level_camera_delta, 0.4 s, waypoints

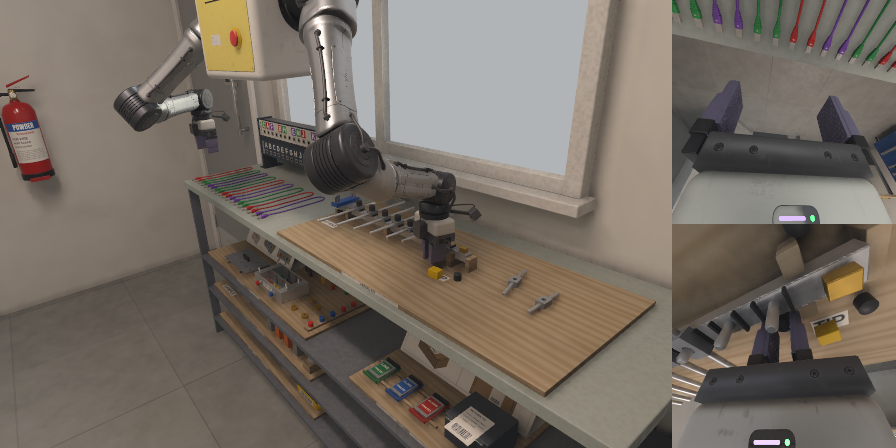R 203 499 975, 0 100 0, 36 0 -93, 17. L -501 346 1654, 0 100 0, 61 0 -79, 94. Base. Camera 1337, -2 38 92, 100 6 0

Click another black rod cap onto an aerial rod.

R496440523500500500483 L500500500 B500500500
